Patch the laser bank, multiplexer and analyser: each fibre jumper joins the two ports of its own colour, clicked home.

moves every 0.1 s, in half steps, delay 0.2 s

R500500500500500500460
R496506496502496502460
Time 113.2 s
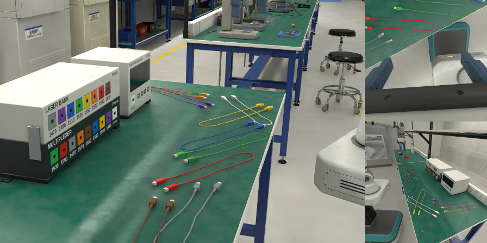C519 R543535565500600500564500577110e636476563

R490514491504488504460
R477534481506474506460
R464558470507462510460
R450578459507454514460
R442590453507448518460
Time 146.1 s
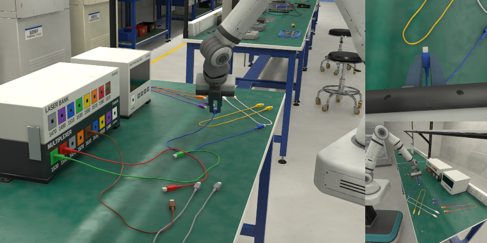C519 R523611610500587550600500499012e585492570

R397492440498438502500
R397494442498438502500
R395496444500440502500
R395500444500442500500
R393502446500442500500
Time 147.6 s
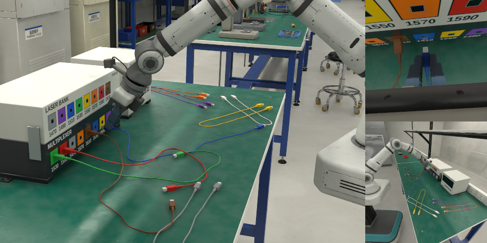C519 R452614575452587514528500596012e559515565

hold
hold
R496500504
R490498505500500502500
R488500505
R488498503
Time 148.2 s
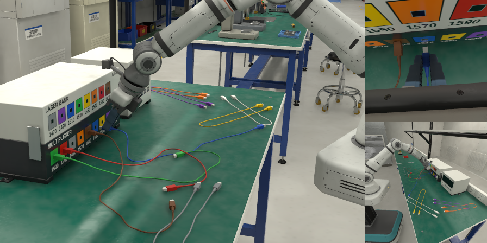C519 R451615576452587514528500596012e558515566

R488500503498498500500
R490500503
R490500505500500500500
R488500505
R486500507
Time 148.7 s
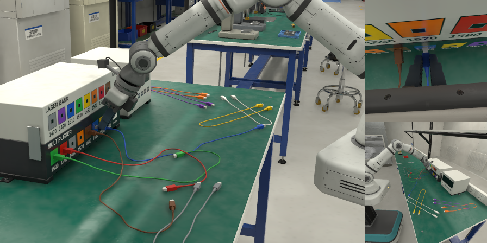C519 R448615577452587513527501596012e557517566

R482500507
R479502509
R482502507
R482502507
R484502507
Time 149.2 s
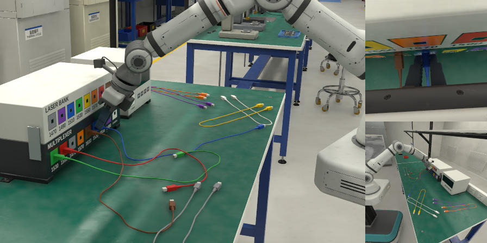C519 R447615577453588513527501596012e555520567

R490502505
R496500504
R500500502
R502498502
hold
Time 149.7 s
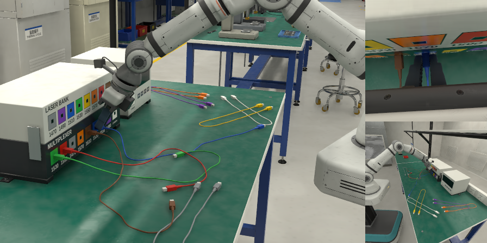C519 R447615577452587513527501596012e556519567

hold
R502498502500500500517
hold
hold
hold
hold
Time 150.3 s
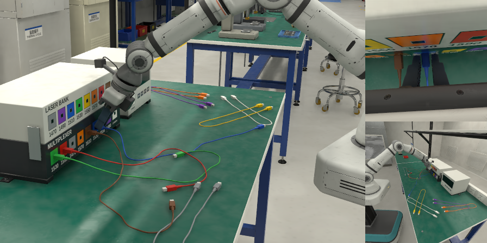C519 R447614577452587512527501596026e556519567

hold
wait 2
R510490503502506500500
R526480507500512500500
R551472523500522500500
R574472542500534500500
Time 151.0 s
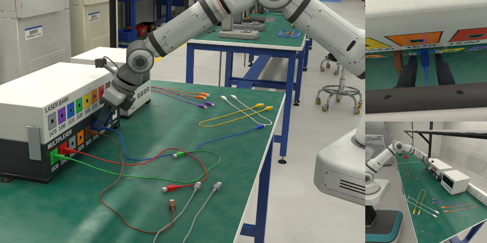C519 R448613578452587515530500595029e558516566

R591476555500544500500
R603482564500548500500
R608488570500550500500
R608492574500550498500
R606496574500550498500
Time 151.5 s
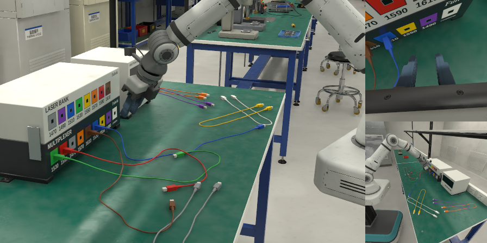C519 R471607591460586530562501579029e571502569

R608498574500550498500
R608500574500550498500
R608500576500550498500
R606502576500548498500
R606504576500548498500
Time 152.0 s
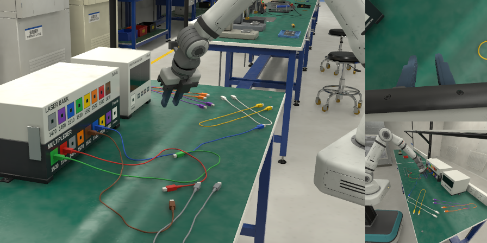C519 R500606611478587545590501543029e582494574

R606506576500548498500
R606508576500550498500
R606508576502548500500
R604510576502548500500
R604512578500548498500
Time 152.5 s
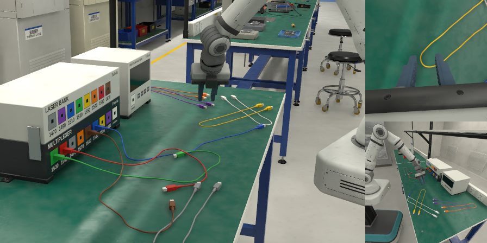C519 R528608632500587550600501499029e590490582

R604512578500546498500
R604514576500546498500
R604516574500546500500
R600522575500544500500
R594524571500542498500
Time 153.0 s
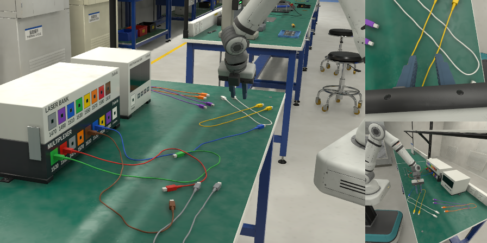C519 R556611653521587545590500457029e595491594

R579524560500536498500
R562526547500526500500
R540524530502516500500
R521520515
R508510506500502500500
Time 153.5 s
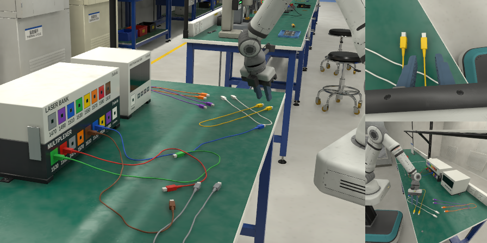C519 R578618669535587535572500430029e598496606

hold
hold
hold
hold
R501506510
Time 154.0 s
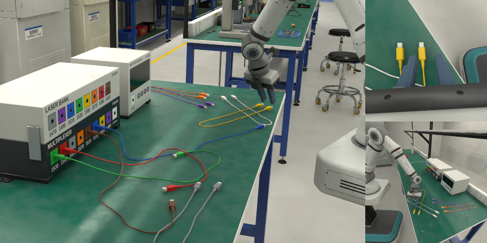C519 R579620670535587535570500429029e598496608

R505514518
R505524518500502500500
R503530512
R502528508
R502518504
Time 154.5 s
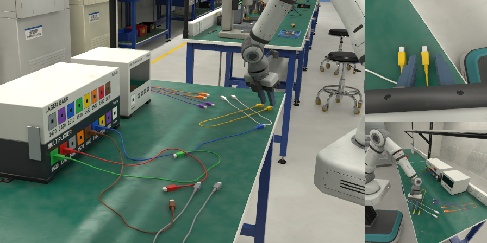C519 R580625674536587535570500428029e596500612

hold
R500502498
hold
R500500500500500500472
hold
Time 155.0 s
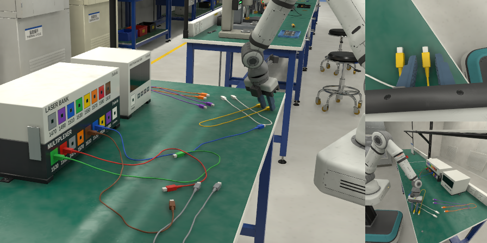C519 R580628674535587535570500428029e595501613

hold
hold
hold
hold
hold
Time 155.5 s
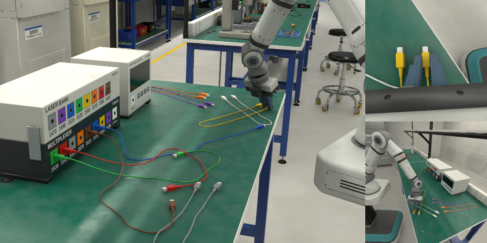C519 R580627674535587535570500428012e595501613

hold
R496486496500496500500
R487472489500488500500
R465462472500476500500
R444458455500466500500
R425460438500456500500
R412464429500450500500
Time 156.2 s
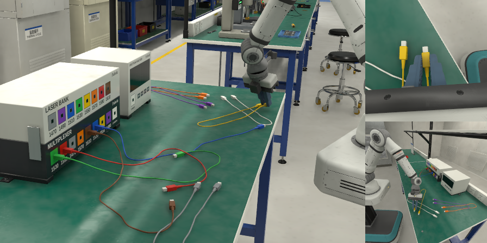C519 R575621670531587539578500438012e596496605

R406472427500448500500
R404478425500450500500
R404480425500450500500
R404484425498450500500
R402486425498450502500
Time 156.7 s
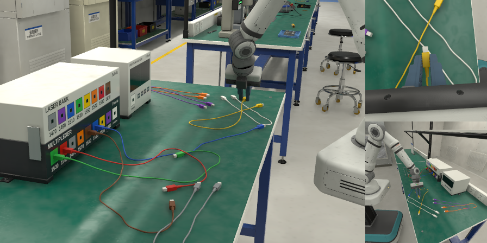C519 R551613651511586549598500479012e594490589

R402488425500450502500
R402490425500450500500
R402492427498452500500
R402492429498452500500
R400494427500452502500
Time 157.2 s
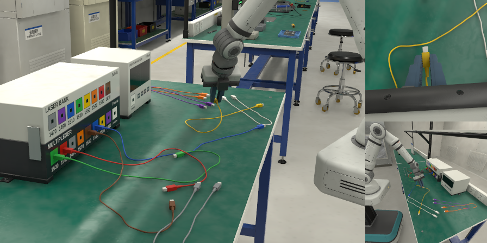C519 R524610630487586549597499526012e590490580

R400496427500452502500
R400498429500452502500
R400498431500452502500
R398502430500454500500
R397504432500454500500
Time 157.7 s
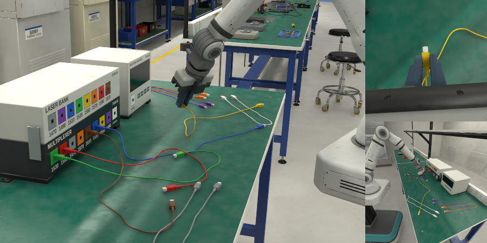C519 R498608610467586538576500565012e582494574

R395506434498454502500
R397508438498458502500
R401514445500462502500
R414518457500468500500
R431520472500476500500
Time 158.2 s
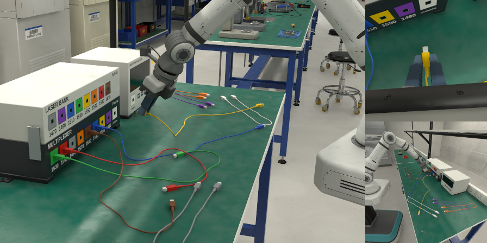C519 R470610592455587521543500590012e568505571

R453518487500486502500
R472516497500494502500
R488508501
hold
hold
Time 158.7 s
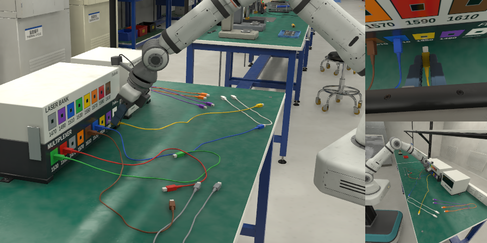C519 R456615586452587514528500596012e561513571

hold
hold
hold
hold
hold
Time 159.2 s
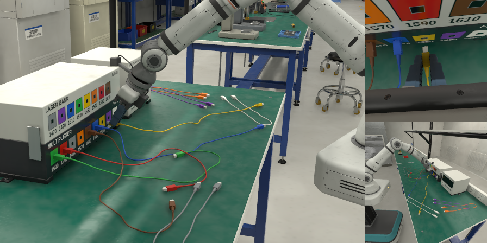C519 R456615586452586514528500596012e561513571

hold
hold
hold
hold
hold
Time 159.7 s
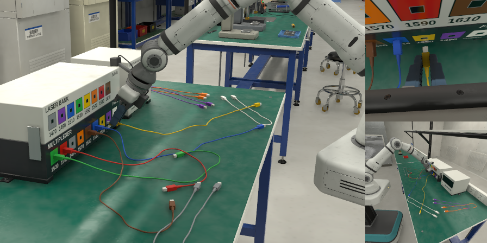C519 R456615586452586514528500596012e561513571

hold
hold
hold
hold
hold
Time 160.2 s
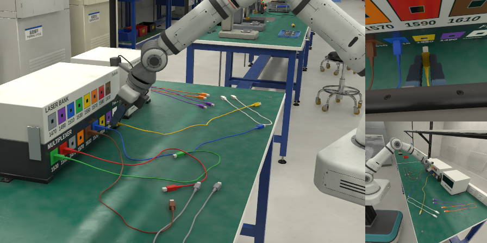C519 R456615586452586514528500596012e561513571

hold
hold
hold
R494498502500498500500
R490498503
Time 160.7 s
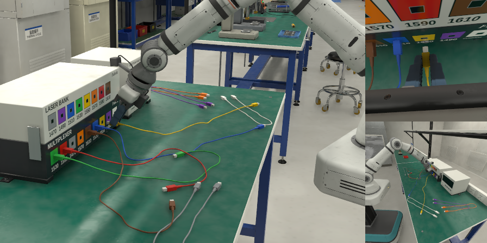C519 R456615586452586514528500596012e561513571

R488500503
R488500503
R490500503
R490500503
R490500503
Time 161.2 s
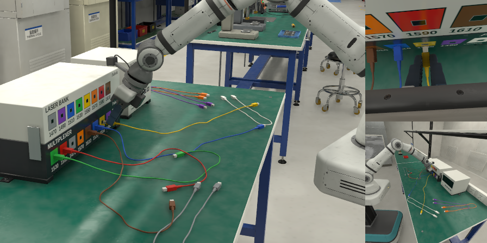C519 R452615587452587514527500596012e559515571

R488500505500500500500
R484500505
R482500507
R478502507
R474502509
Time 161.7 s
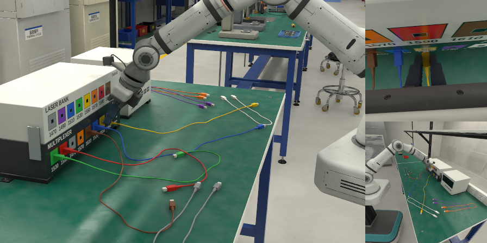C519 R451615588453587513527500596012e558517572

hold
hold
R490502503
R496500502
R500500500
